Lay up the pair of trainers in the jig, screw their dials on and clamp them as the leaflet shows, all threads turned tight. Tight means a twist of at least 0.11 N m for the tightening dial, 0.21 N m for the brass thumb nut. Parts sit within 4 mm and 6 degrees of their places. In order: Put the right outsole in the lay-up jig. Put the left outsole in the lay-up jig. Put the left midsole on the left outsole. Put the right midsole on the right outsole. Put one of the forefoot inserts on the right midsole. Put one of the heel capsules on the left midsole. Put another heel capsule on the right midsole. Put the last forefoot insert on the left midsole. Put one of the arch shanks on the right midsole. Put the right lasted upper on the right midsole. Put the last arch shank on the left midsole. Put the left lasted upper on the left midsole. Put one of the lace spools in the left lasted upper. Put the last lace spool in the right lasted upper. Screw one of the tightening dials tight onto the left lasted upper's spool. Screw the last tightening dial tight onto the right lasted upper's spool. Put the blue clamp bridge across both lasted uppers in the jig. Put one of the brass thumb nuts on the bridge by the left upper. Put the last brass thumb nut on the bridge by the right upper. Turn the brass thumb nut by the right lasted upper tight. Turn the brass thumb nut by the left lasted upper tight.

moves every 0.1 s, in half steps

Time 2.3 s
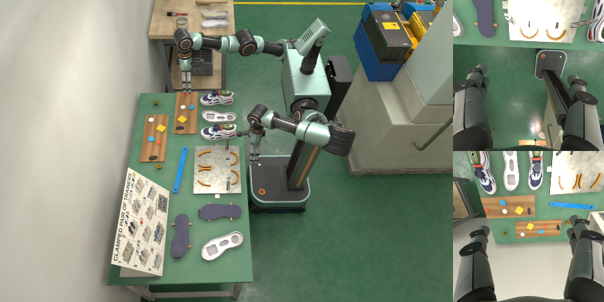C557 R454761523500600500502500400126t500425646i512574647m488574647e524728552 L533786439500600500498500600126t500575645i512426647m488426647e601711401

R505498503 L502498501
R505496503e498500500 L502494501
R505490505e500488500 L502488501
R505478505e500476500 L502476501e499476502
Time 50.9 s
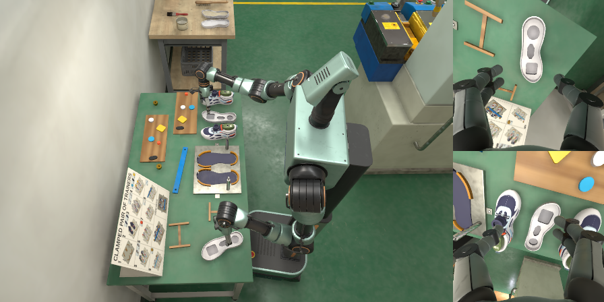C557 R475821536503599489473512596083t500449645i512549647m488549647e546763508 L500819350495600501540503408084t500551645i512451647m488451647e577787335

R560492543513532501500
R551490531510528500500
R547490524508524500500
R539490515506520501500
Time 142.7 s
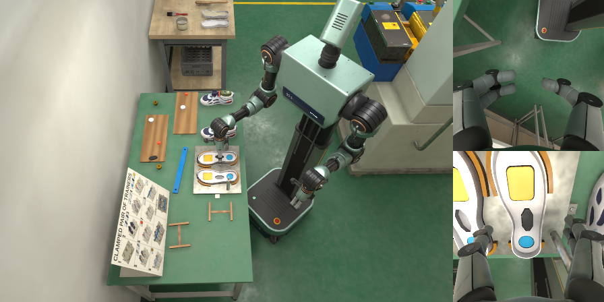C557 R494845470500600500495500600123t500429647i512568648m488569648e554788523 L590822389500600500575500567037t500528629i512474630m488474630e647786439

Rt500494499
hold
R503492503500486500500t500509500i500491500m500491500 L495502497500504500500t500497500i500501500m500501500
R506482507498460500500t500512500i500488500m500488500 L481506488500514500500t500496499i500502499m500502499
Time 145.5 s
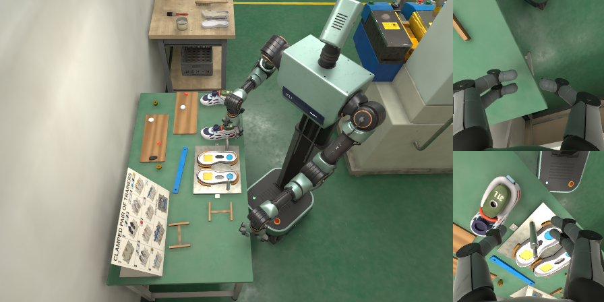C557 R511829496500600500573500431072t500455645i512544647m488544647e555773561 L536842354500600500590500457032t500525629i512476631m488476631e597778404

hold
B501499498
B505497490
B510494480
B515490468
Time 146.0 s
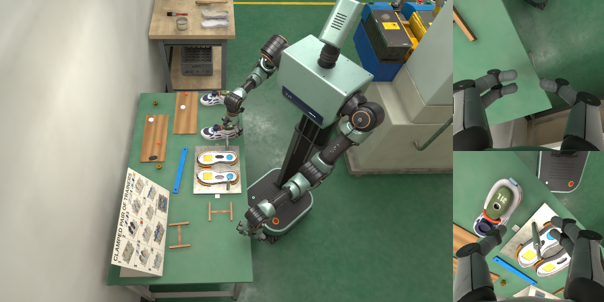C557 R510829498500600500570500429072t500455645i512544647m488544647e556773562 L531842356500600500589500454032t500525629i512476631m488476631e593778404

B519487458
B524484448
B528481439
B531479433
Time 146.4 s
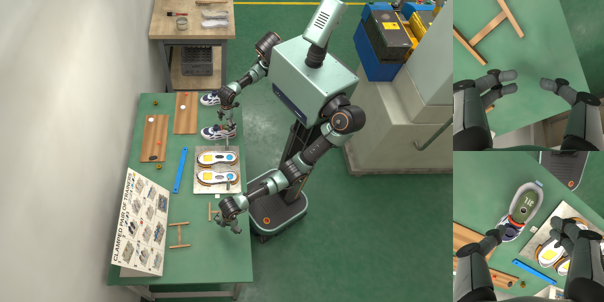C557 R501829510500600500559500420072t500455645i512544647m488544647e556773568 L502842367500600500582500442032t500525629i512476631m488476631e571778405

B534476425
B535475422
B537474418
B537474417
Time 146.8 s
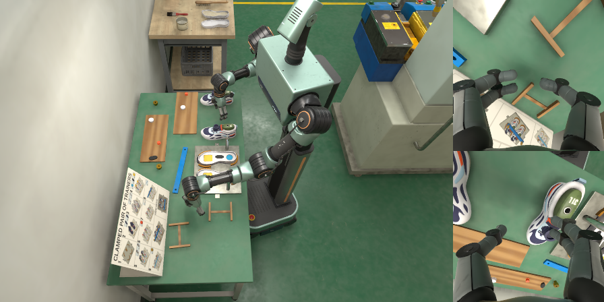C557 R492829532500600500540500408072t500455645i512544647m488544647e559773575 L461842392500600500566500425032t500525629i512476631m488476631e537778414

B537474418
B536474420
B535475423
B533477428
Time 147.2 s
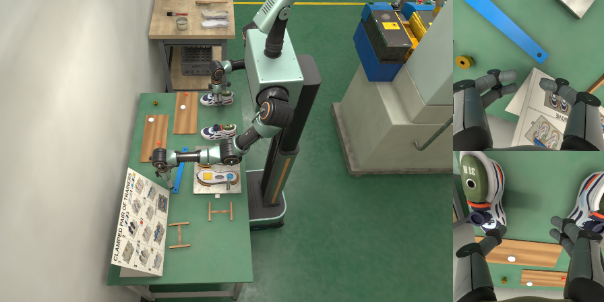C557 R488829556500600500518500402072t500455645i512544647m488544647e564773583 L425842427500600500548499412032t500525629i512476631m488476631e505778431

B531479432
B527482441
B522485452
B518488461
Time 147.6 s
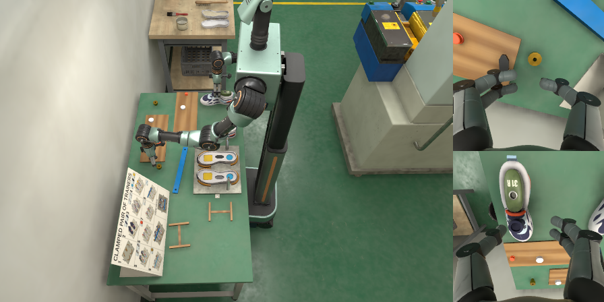C557 R489829574500600500500500400072t500455645i512544647m488544647e568773587 L404842458500600499531499405032t500525629i512476631m488476631e484778448

B514491470
B508495482
hold
hold
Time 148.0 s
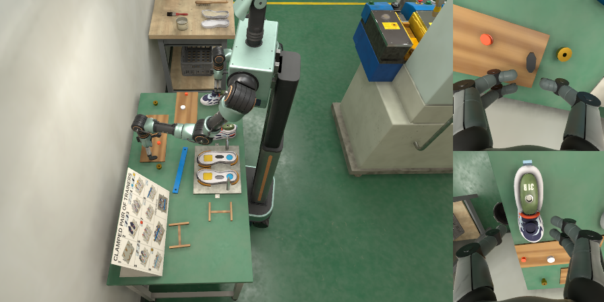C557 R490829581500600500494500400072t500455645i512544647m488544647e570773589 L399842470500600499526499403032t500525629i512476631m488476631e478778455

R503498495
hold
hold
hold
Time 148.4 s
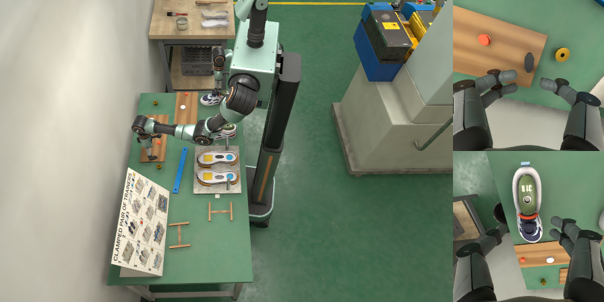C557 R491829580500600500494500400072t500455645i512544647m488544647e570773588 L400842469500600500526500403032t500525629i512476631m488476631e477778455

hold
hold
hold
R503502497 L503500497
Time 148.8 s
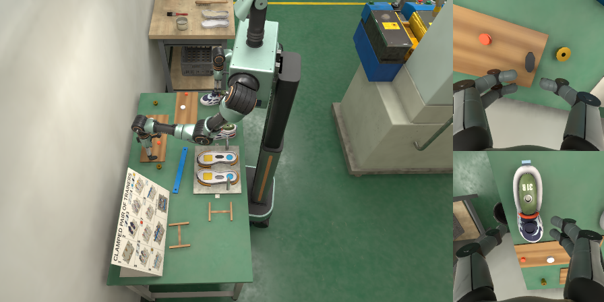C557 R491829580500600500494500400072t500455645i512544647m488544647e570773588 L399842469500600500526500403032t500525629i512476631m488476631e477778455

R504524499 L505512497
R504542499500498500500 L507526496
R504534499 L509532496
L509528496
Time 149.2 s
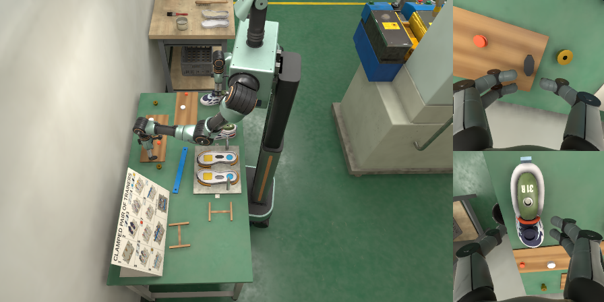C557 R491836580500600500495500400072t500455645i512544647m488544647e570775584 L400847469500600500526500403032t500525629i512476631m488476631e478778454

L505516497
hold
L501498498500498502500
hold
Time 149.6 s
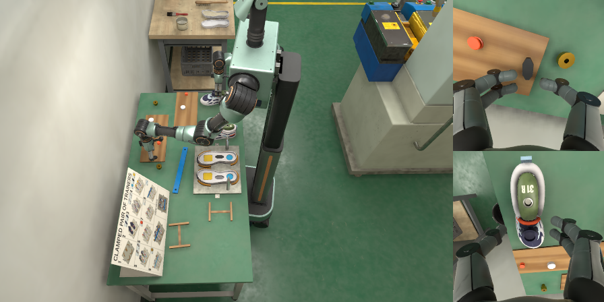C557 R491836580500600500495500400072t500455645i512544647m488544647e571775584 L401849469500600500526500403032t500525629i512476631m488476631e478778454

L502498500
hold
hold
hold
R504526499 L500516500
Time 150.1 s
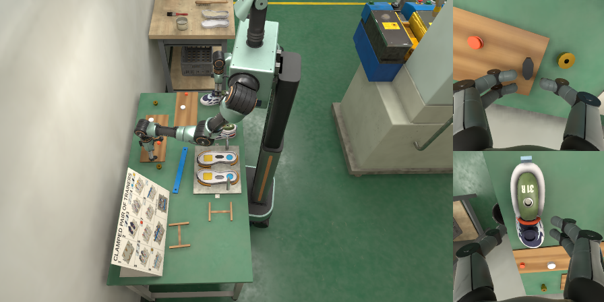C557 R491836580500600500495500400072t500455645i512544647m488544647e571775584 L401849469500600500527500404032t500525629i512476631m488476631e479778454

R504554499500502500500 L499532502501500498500
R506572499 L500542500
R502570500 L500540500
R502560500 L502534500
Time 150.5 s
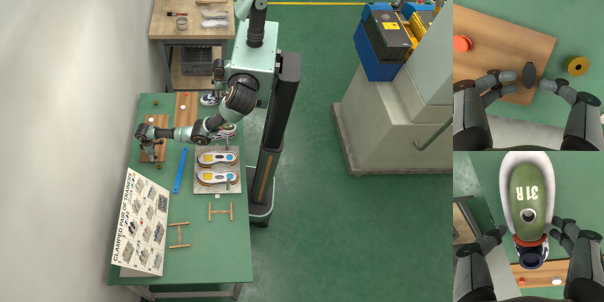C557 R491851580500600500494500400072t500455645i512544647m488544647e570777577 L400858469501600500527500404032t500525629i512476631m488476631e475776454

R502540500 L502522500
R502520500 L504510499
L502502500
hold
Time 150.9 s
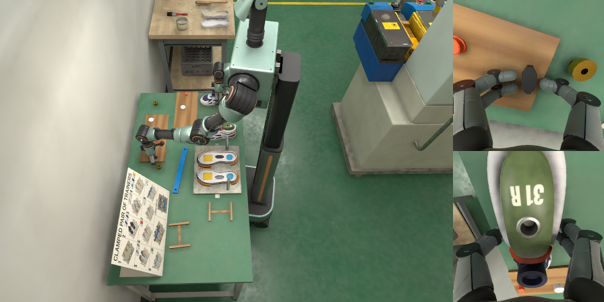C557 R491855580500600500494500400072t500455645i512544647m488544647e569778575 L400860469501600500527500404032t500525629i512476631m488476631e474776454

hold
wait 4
Rt500505500i500495500m500495500 Lt500495501i500505500m500505500
hold
Rt500505500m500495500 Lt500495500i500505500m500505500
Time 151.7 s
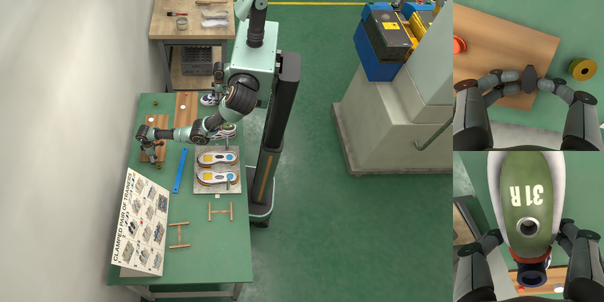C557 R491855580500600500494500400064t500459645i512540647m488540647e569778575 L400860469501600500527500404025t500521630i512480631m488480631e474776454

Rt500505500i500495500m500495500 Lt500497500i500505500m500505500
Rt500505500i500495500m500495500 Li500505500m500505500
Rt500501500i500495500m500495500 Lt500498500i500505500m500505500
Rt500499500i500495500m500500499 Lt500501499i500501499m500501499
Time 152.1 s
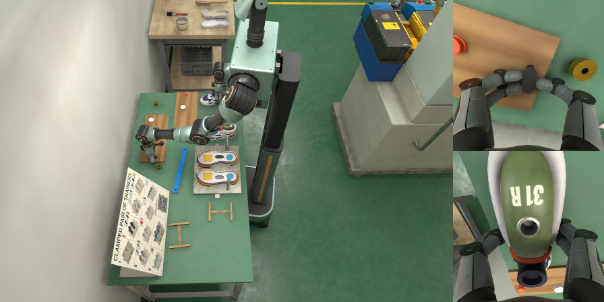C557 R491855580500600500494500400059t500461646i512536647m488537647e569778575 L400860469501600500527500404019t500520630i512484631m488484631e474776454

Rt500505499i500497499m500497499 Lt500499498i500501498m500501498
Rt500515497i500491498m500490498
Rt500525494i500484496m500483497 Lt500497498i500502499m500502499
Rt500526494i500482496m500481497 Lt500497499
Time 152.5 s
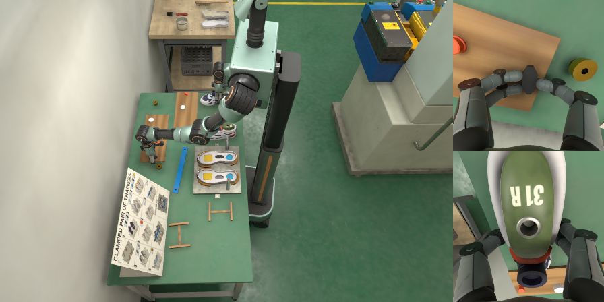C557 R491855580500600500494500400056t500463645i512535646m488536646e569778575 L400860469501600500527500404019t500520629i512484630m488484630e474776454

Rt500526494i500481496m500480497
hold
Rm500480496
hold
R501494498 L511486495
R501484498 L526464490
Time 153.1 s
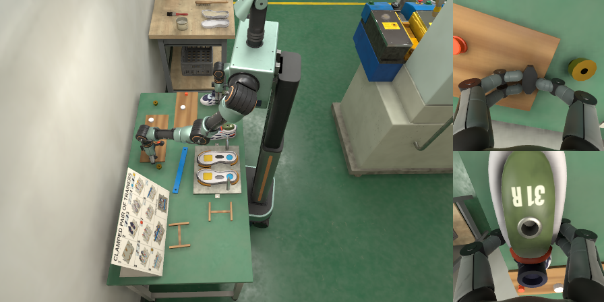C557 R491855580500600500494500400055t500463645i512535646m488536646e569778575 L401859469501600500527500404019t500519629i512484630m488484630e475777454

R502474500 L551454482500502500500
R504468499 L580460473500506500500
R502466500 L603470465500508500500
R501470498 L614474460500508500500
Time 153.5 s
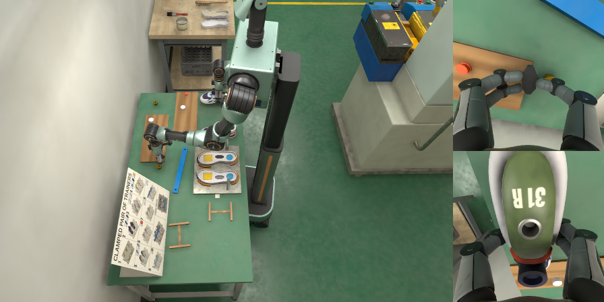C557 R492850580500600500494500400055t500463645i512535646m488536646e570777577 L413852465500600500524500403019t500519629i512484630m488484630e494785451

R501480498 L616476460500508500500
R501488498 L618478459500508498500
L615480458500508498500
L617482457500508498500
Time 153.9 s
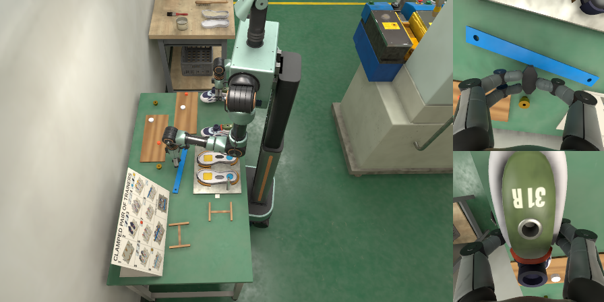C557 R492847580500600500494500400055t500463645i512535646m488536646e570777578 L436847457500600500519500402019t500519629i512484630m488484630e518788444

L620484459500510500500
L618486459500508500500
L618490459500508500500
L618492459500508498500
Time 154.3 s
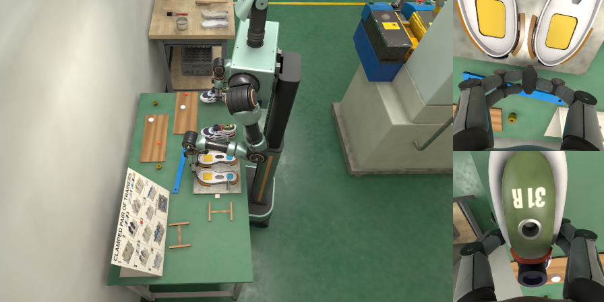C557 R492847580500600500494500400055t500463645i512535646m488536646e570777578 L460844449500600500513500401019t500519629i512484630m488484630e542783434

L618496459500508498500
L614496460500508500500
L608498462500508500500
L583498470500506500500
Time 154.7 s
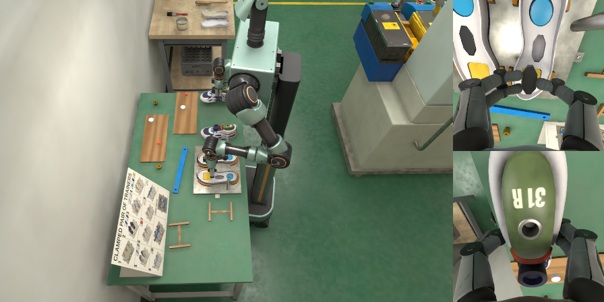C557 R492847580500600500494500400055t500463645i512535646m488536646e570777578 L487843440500600500506500400019t500519629i512484630m488484630e563769420

L557498480
L526498490500502498500
L506500499
hold
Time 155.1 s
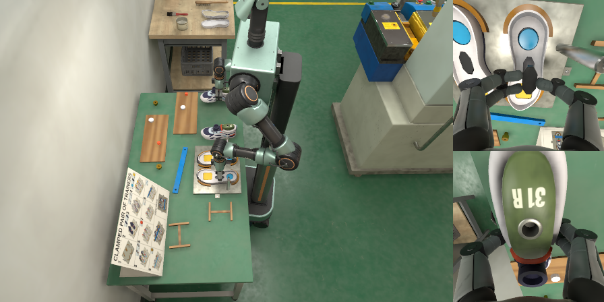C557 R492847580500600500494500400055t500463645i512535646m488536646e570777578 L495843437500600500504500400019t500519629i512484630m488484630e568763415

L500500500
hold
hold
hold
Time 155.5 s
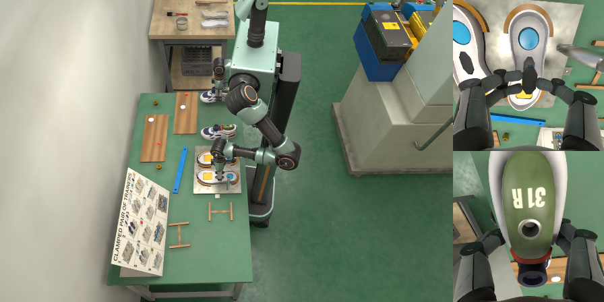C557 R492847580500600500494500400055t500463645i512535646m488536646e570777578 L495843437501600500504500400019t500519629i512484630m488484630e568763415

hold
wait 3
R498498500 L500500498
hold
hold
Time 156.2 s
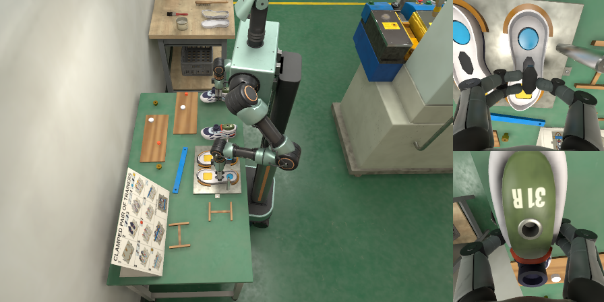C557 R491847580500600500494500400055t500463645i512535646m488536646e570777578 L495843437501600500504500400019t500519629i512484630m488484630e567763415

hold
hold
L500500500
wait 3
L500522500500500502500
L500544502500502502500
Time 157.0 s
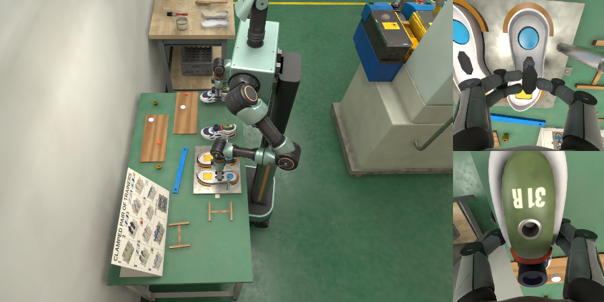C557 R491847580500600500494500400055t500463645i512535646m488536646e570777578 L495845437500600500504500400019t500519629i512484630m488484630e567763416

L499542502
L498532500
L500524500
L500520500
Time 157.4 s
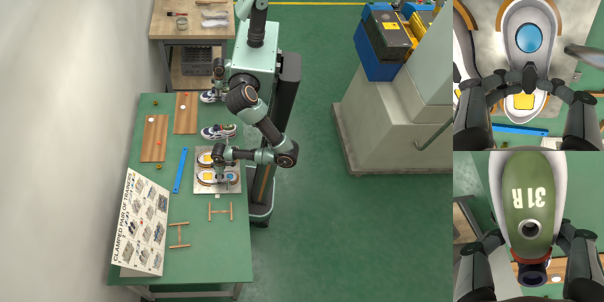C557 R491847580500600500494500400055t500463645i512535646m488536646e570777578 L494852438500600500503500400019t500519629i512484630m488484630e567766420

L502512500
hold
hold
hold
hold
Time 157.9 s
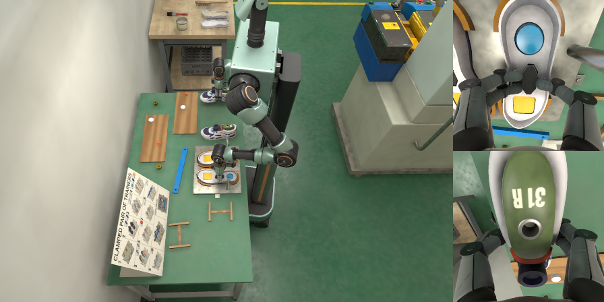C557 R491847580500600500494500400055t500463645i512535646m488536646e570777578 L495854438500600500503500400019t500519629i512484630m488484630e566766421

Lt500499500i500501500
Lt500501500i500501500m500501500
Lt500502500i500498500m500498500
Lt500502500i500497500m500497500
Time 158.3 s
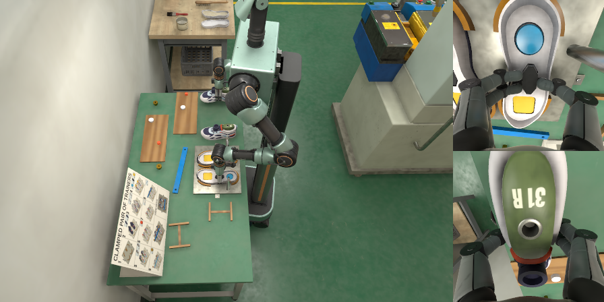C557 R491847580500600500494500400055t500463645i512535646m488536646e570777578 L495854438500600500503500400021t500521629i512483630m488483630e566766421

hold
hold
hold
hold
L500488498i500499500
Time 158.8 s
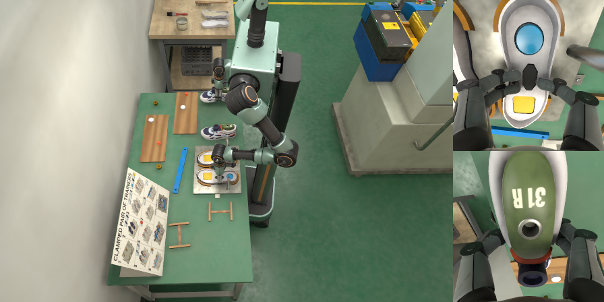C557 R491847580500600500494500400055t500463645i512535646m488536646e570777578 L495854438500600500503500400024t500522629i512481630m488481630e566766421

L500470498
L500458500i500499500m500499500
L500458500i500499500
L500468500
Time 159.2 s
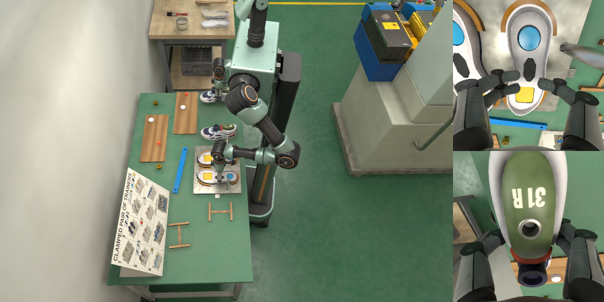C557 R491847580500600500494500400055t500463645i512535646m488536646e570777578 L495846438500600500503500400025t500522629i512480630m488480631e568764418

hold
hold
hold
R481480509500506500500 L493496487
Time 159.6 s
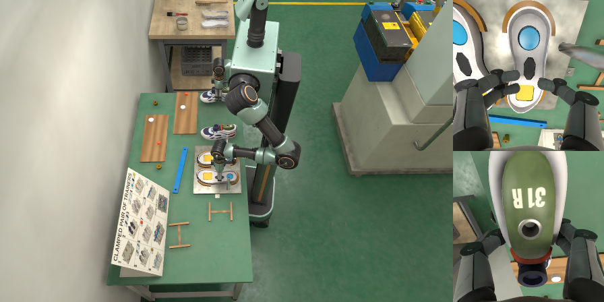C557 R491847580500600500494500400055t500463645i512535646m488536646e570777578 L495845438500600500503500400025t500522629i512480630m488480631e568763417

R460462520500512500500 L484494475
R438444531502518500500 L477492464
R426434536500522500500 L471490456
R419428540500524500500 L465488449
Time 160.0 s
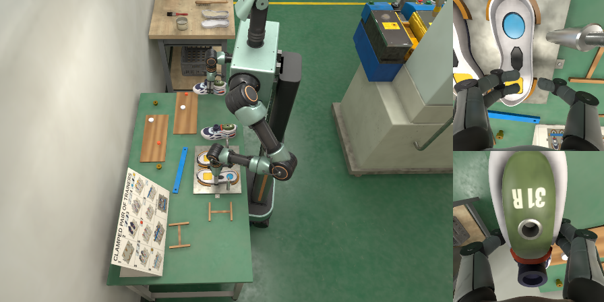C557 R478836587500600500481500402055t500463645i512535646m488536646e560779587 L490843430500600500503500400025t500522629i512480630m488480631e560761402

R421430540500524500500 L464488445
R422430542500524500500 L464486443
R423428539500524500500 L466486444
R423428539500524500500 L470488452
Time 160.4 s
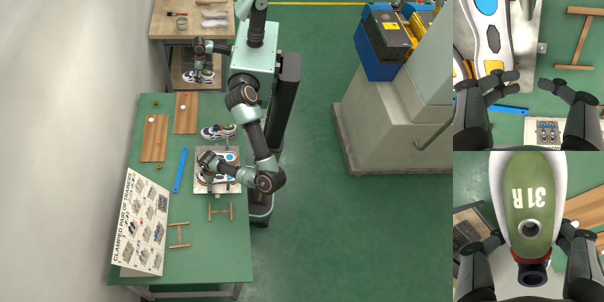C557 R462822595500600500464500407055t500463645i512535646m488536646e542779596 L482841418500600500503500400025t500522629i512480630m488480631e544750380

R425432539500522500500 L475490457
R442446532500518500500 L482490467
R460458522500514502500 L488492476
R480476513 L495496487
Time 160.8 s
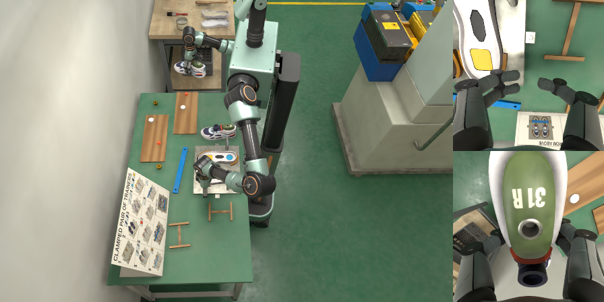C557 R450812601500600500453500412055t500463645i512535646m488536646e527777600 L478839412500600500503500400025t500522629i512480630m488480631e532740370

hold
hold
R504494499
hold
